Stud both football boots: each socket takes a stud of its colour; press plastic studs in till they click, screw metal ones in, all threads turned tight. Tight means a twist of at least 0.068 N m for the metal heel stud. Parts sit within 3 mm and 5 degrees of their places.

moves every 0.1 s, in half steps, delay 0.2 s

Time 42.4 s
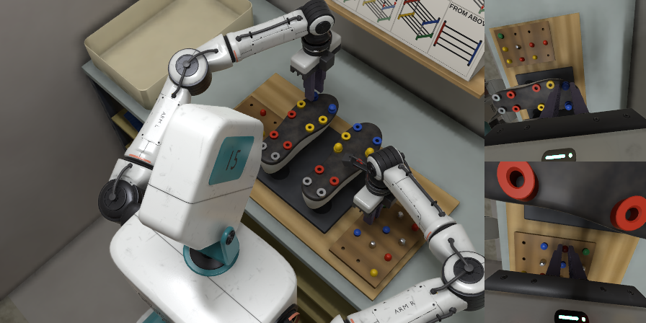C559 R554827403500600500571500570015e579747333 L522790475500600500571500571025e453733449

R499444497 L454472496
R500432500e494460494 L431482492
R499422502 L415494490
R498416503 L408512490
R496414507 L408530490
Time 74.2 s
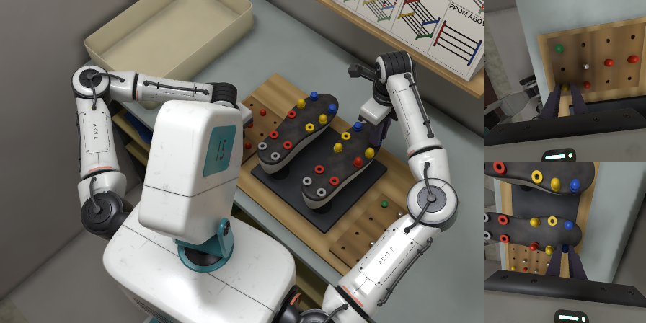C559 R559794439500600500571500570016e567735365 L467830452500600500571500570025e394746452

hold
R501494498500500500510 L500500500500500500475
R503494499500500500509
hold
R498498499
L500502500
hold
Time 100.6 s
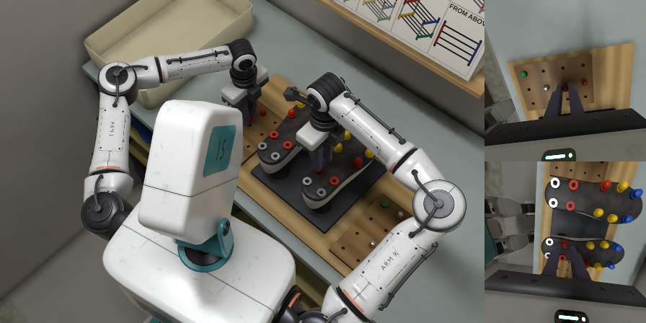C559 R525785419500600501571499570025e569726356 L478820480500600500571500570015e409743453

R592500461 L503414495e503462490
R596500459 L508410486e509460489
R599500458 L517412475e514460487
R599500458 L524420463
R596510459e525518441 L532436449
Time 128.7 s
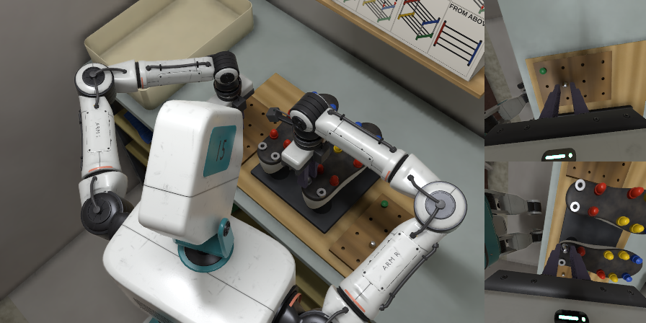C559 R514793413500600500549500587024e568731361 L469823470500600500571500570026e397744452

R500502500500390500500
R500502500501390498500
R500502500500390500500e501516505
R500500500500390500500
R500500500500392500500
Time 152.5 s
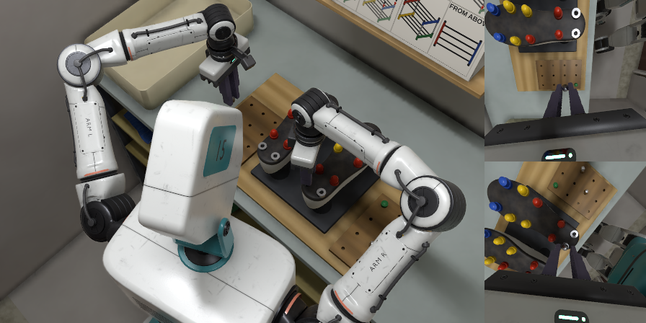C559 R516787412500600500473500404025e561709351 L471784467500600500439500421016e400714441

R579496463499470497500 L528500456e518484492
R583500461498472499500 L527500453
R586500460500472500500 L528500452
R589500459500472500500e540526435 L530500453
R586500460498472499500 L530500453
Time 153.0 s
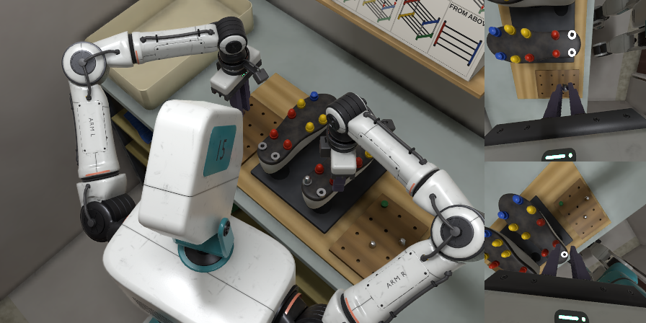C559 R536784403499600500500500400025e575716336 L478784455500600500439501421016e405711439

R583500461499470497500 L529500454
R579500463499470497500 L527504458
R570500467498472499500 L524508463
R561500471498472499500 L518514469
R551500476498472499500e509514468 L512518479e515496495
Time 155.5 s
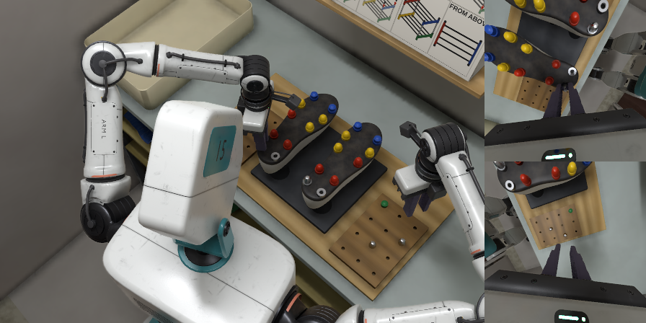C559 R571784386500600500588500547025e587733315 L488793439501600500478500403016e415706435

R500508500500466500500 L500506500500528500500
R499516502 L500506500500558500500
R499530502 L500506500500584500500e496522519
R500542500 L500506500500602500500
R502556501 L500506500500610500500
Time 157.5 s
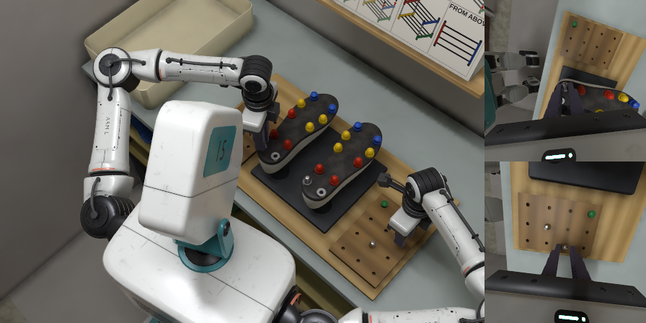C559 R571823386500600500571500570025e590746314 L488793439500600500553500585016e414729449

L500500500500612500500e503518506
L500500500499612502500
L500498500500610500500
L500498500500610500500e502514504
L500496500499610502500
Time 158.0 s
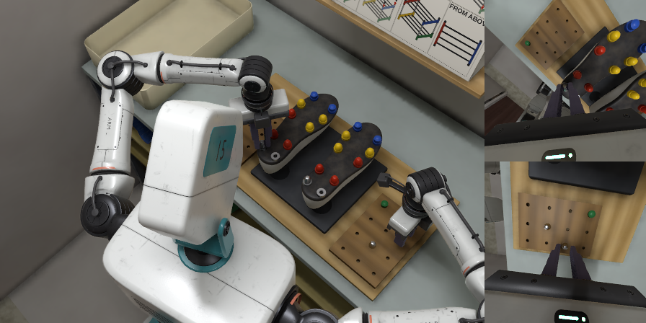C559 R571823386500600500571500570025e590746314 L488793439500600501600500498016e415734451

L500496500499610502500
L500496500500610500500e502512504
L500496500500608500500
L500496500500594500500
L500496500500572500500e502504501
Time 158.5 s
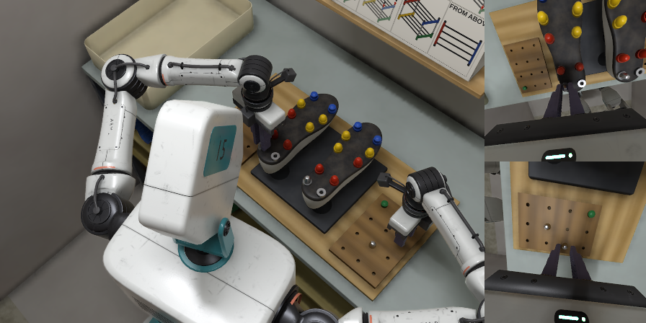C559 R571823386500600500571500570025e590746314 L488793439500600500550500413016e415738452

L500496500500540500500
L500496500500514500500
hold
hold
L500496500500500500510
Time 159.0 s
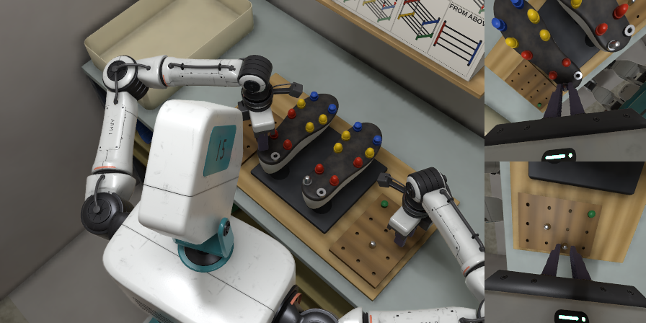C559 R571823386500600500571500570025e590746314 L488793439500600500517500402016e416739452

L500496500500500500509
hold
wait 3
L498502499500496500500
L498502499500472500500
L500500500500442500500
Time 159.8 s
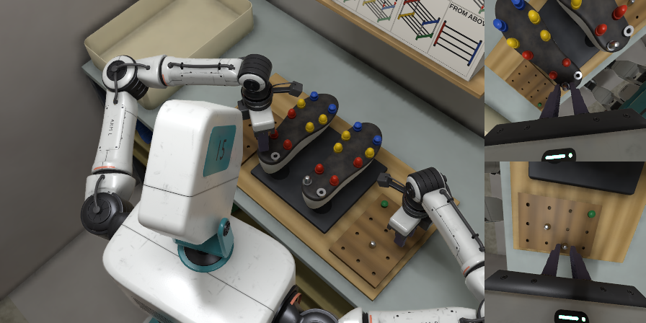C559 R571823386500600500571500570025e590746314 L488792439500600500518500402025e416739452

L500500500500416500500
L500502500500400500500e499482495
L500502500500392500500
L500498500500390500500
L500500500500390500500e500482496
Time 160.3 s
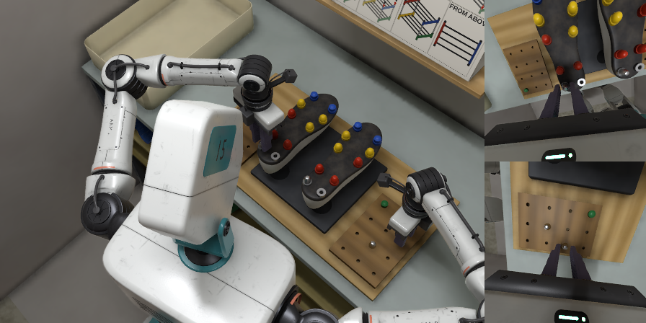C559 R571823386500600500571500570025e590746314 L488793439500600500576500435025e415736451

L500500500500390500500
L500500500500390500500
L500500500500390500500e500482493
L500500500500390500500
L500500500500390500500e498478492
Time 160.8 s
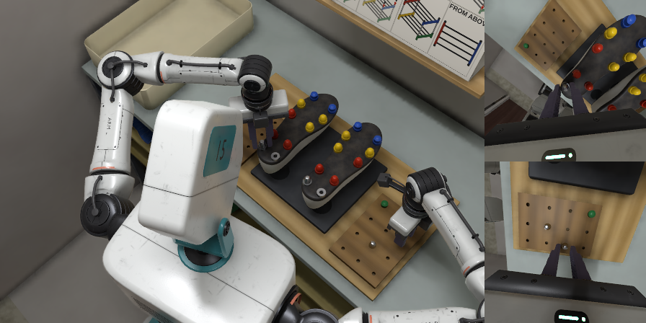C559 R571823386500600500571500570025e590746314 L488793439500600500595500532025e414732450

L500500500500390500500
L500500500500390500500
L501500498500390500500e498480492
L500500500500390500500
L500500500500390500500e498480492
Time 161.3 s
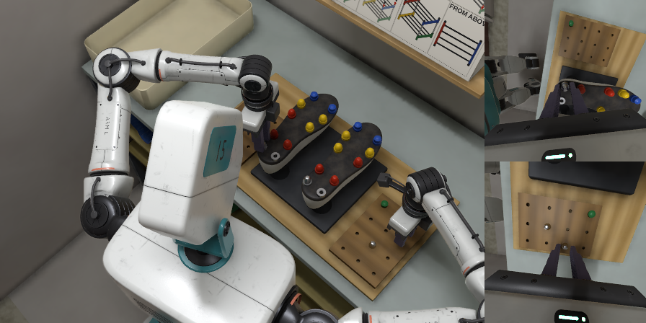C559 R571823386500600500571500570025e590746314 L488793439500600500521500598025e414727448

L500502500498390499500
L500500500500390500500e500476488
L498500499500390500500
L500500500500390500500e499474486
L500502500498390499500
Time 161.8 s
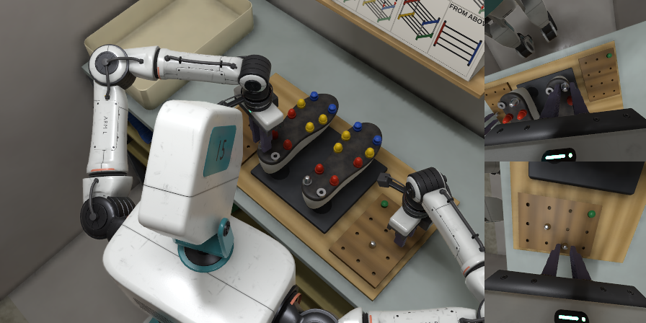C559 R571823386500600500571500570025e590746314 L488793439500600500427500568025e413721445

L502500501500390500500e502474485
L500500500500390500500
L500500500500390500500e501472482
L500500500500390500500
L500500500500390500500e506470478
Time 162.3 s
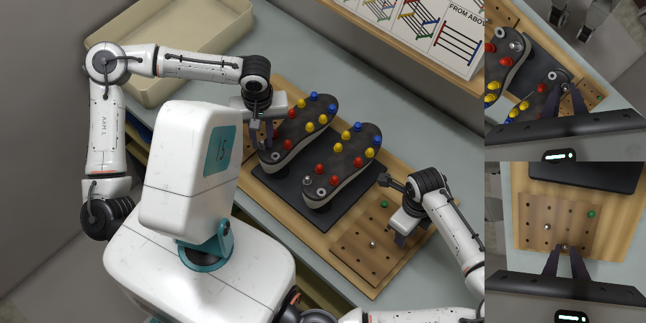C559 R571823386500600500571500570025e590746314 L488793439500600500404500472025e414714441

L500500500500394500500
L500500500500408500500
L500500500500428500500
L500500500500458500500
hold
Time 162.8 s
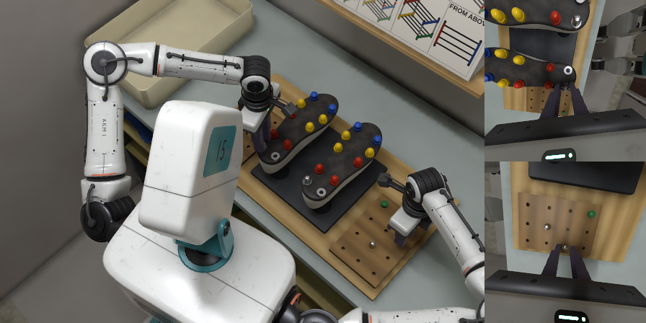C559 R571823386500600500571500570025e590746314 L488793439500600500466500406025e416708436

hold
L500500500500502500476
hold
L500500500500500500500
hold
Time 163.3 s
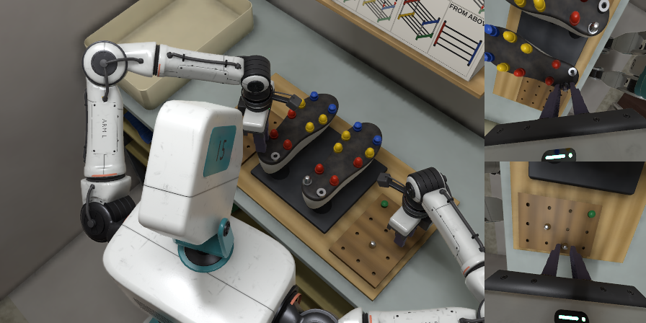C559 R571823386500600500571500570025e590746314 L488793439500600500477500403025e416707436

hold
hold
hold
hold
L500500500500528500500e498502503
L500500500500560500500
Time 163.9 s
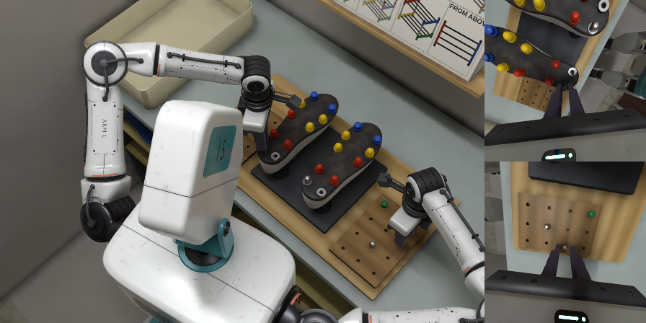C559 R571823386500600500571500570025e590746314 L489793439500600500478500403016e416707436

L500500500500586500500
L500500500500600500500e492526518
L500500500500608500500
L500502500500610500500e493526519
L500502500500610500500
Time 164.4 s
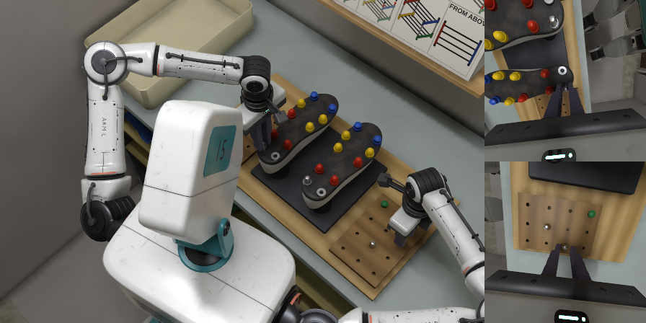C559 R571823386500600500571500570025e590746314 L489793439500600500415500448016e414713440

L500502500500610500500
L500502500498610499500e495526516
L500502500500610500500
L500502500500610500500
L500502500498610499500e498522511
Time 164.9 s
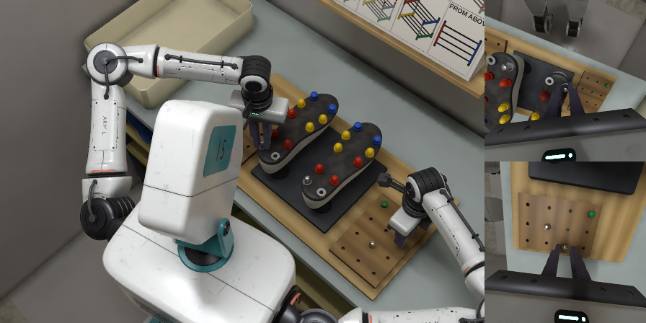C559 R571823386500600500571500570025e590746314 L488793439500600500411500547016e414720445

L500502500500610500500
L500502500500610500500
L500502500498610499500e501522510
L500502500500610500500
L500502500500610500500
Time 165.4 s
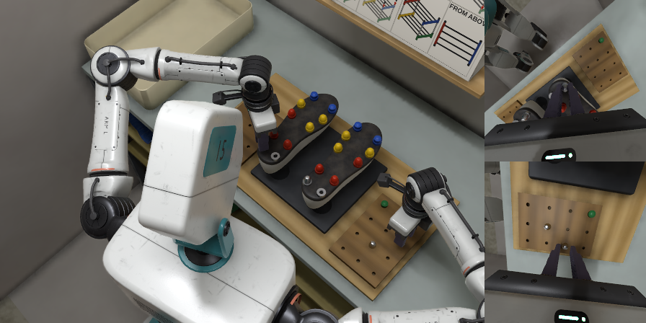C559 R571823386500600500571500570025e590746314 L488793439500600500495500600016e414726448

L500502500500610500500e502520508
L500502500500610500500
L500502500500610500500e501516505
L500502500499610502500
L500502500499610502500
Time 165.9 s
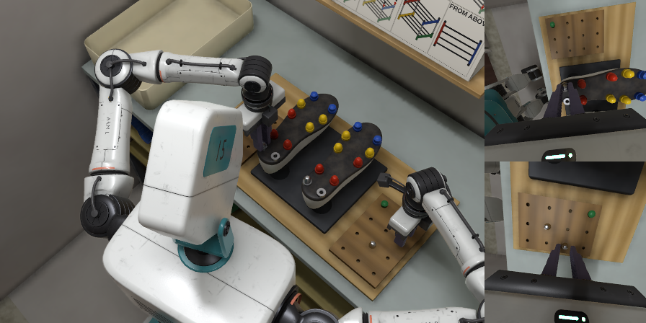C559 R571823386500600500571500570025e590746314 L488793439500600500583500556016e414731450

L500502500500610500500e501516505
L500502500500610500500
L500502500500610500500
L500502500500610500500e502514504
L500502500500610500500
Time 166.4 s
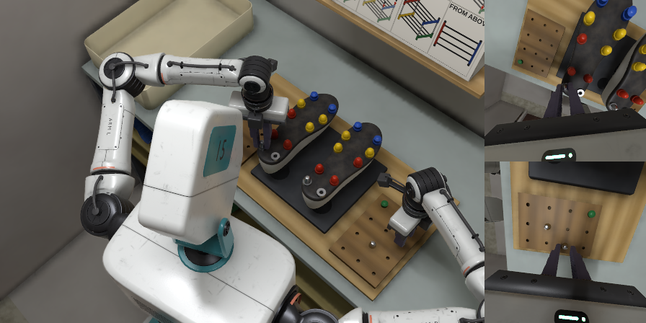C559 R571823386500600500571500570025e590746314 L488793439500600500591500458016e415737451

L500502500500608500500
L500502500500594500500e503510502
L500502500500572500510
L500502500500540500509
L500502500500514500500
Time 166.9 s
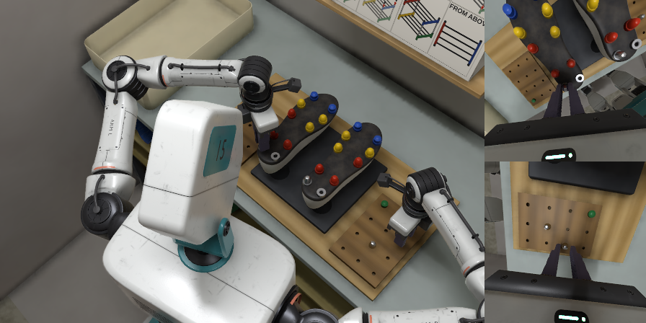C559 R571823386500600500571500570025e590746314 L488793439500600500524500403016e415740452

hold
hold
hold
L500498500500494500500
R500506500 L500498500500472500500
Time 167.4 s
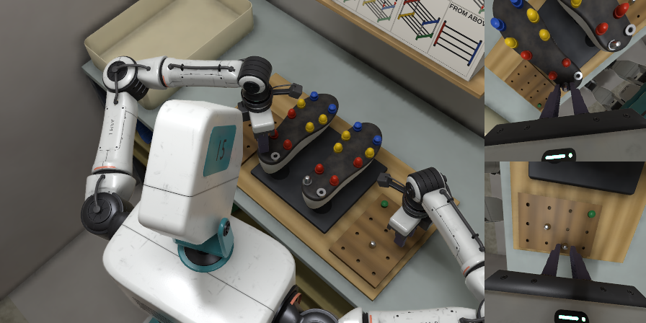C559 R571823386500600500571500570025e590746314 L488794439500600500517500402025e416740452

R500514500 L500500500500444500500
R500520500 L500500500500416500500e500484496
R500520500 L500500500500398500500
R500518500 L500500500500392500500
R500514500 L500500500500390500500e500484496
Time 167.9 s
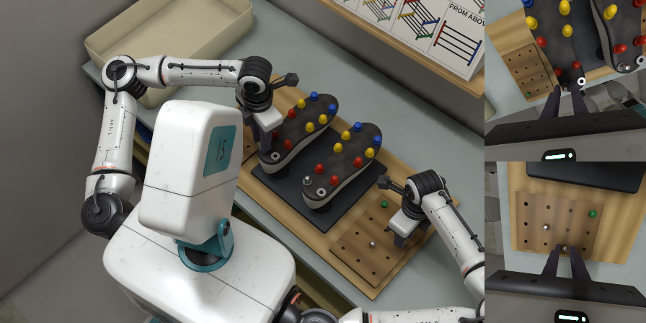C559 R571827386500600500571500570025e590747314 L488793439500600500569500428025e415738451

R500510500 L500500500500390500500
R500508500 L498500499500390500500e499480495
L498500499500390500500
R500502500 L500498500500390500500
R500502500 L500500500500390500500e500482493
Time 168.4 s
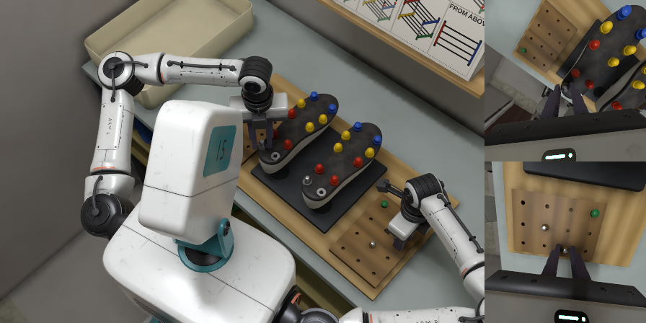C559 R571830386500600500571500570025e590748315 L488793439500600500597500522025e414733450

L500500500500390500500
L500500500500390500500e500480493
L500500500500390500500
L501500498500390500500e498480492
L500500500500390500500
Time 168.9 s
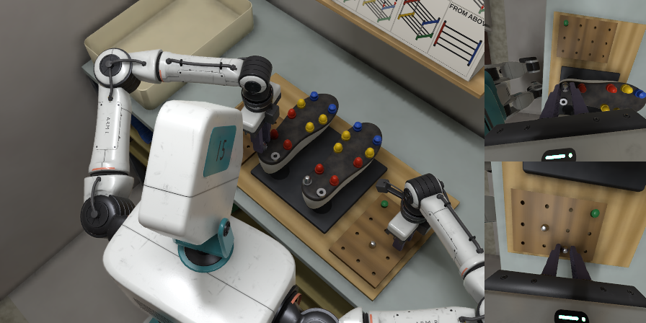C559 R571830386500600500571500570025e590748315 L488793439500600500531500595025e414728449

L502500501500390500500e496478491
L500500500498390499500
L500500500500390500500e497476489
L500500500500390500500
L501498498500390500500
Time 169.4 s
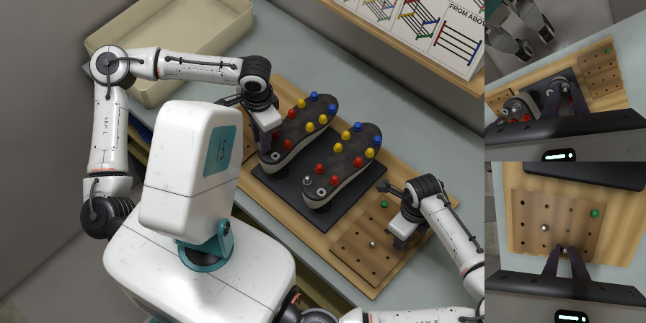C559 R571830386500600500571500570025e590748315 L488793439500600500434500575025e413723446

L500500500500390500500e501474487
L500500500500390500500
L500500500500390500500e500474484
L500500500500390500500
L500498500500390500500e502472480
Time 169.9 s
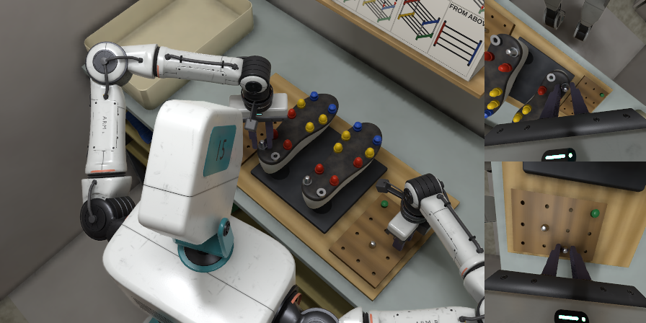C559 R571830386500600500571500570025e590748315 L488793439500600500402500482025e414716442

L500500500500390500500
L500500500500394500500e506470478
L500500500501408498500
L500498500501428498500
L500500500500460500500
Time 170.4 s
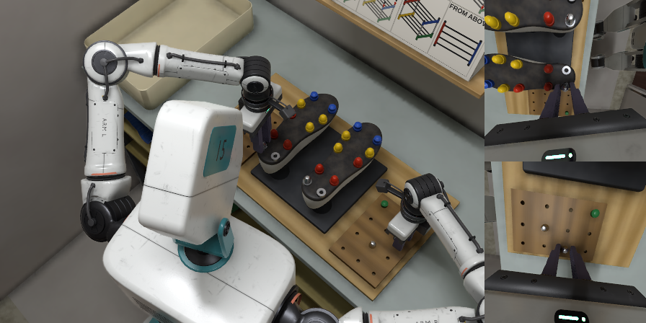C559 R571830386500600500571500570025e590748315 L488793439500600500460500408025e415709437

L502500501500486500500
hold
L500500500500500500476
hold
hold
hold
